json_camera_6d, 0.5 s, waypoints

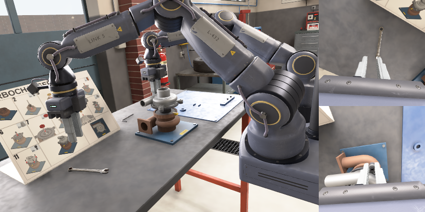R -11 -49 961, 11 94 31, 66 -30 69, 13. L -237 82 638, 10 94 32, 21 -34 92, 22. Base. Camera 394, -10 -94 -32
{"right": {"position": [-0.011, -0.049, 0.961], "rotation": [-0.748, -0.133, 0.651, 0.656, -0.303, 0.691], "gripper": 0.013}, "left": {"position": [-0.237, 0.082, 0.638], "rotation": [-0.972, 0.025, 0.233, 0.211, -0.337, 0.918], "gripper": 0.022}, "base": [0.000, 0.000, 0.000]}

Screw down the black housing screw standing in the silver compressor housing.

{"right": {"position": [-0.011, -0.049, 0.962], "rotation": [-0.663, -0.170, 0.729, 0.742, -0.281, 0.609], "gripper": 0.006}, "left": {"position": [-0.237, 0.082, 0.638], "rotation": [-0.970, 0.021, 0.240, 0.220, -0.336, 0.916], "gripper": 0.022}, "base": [0.000, 0.000, 0.000]}
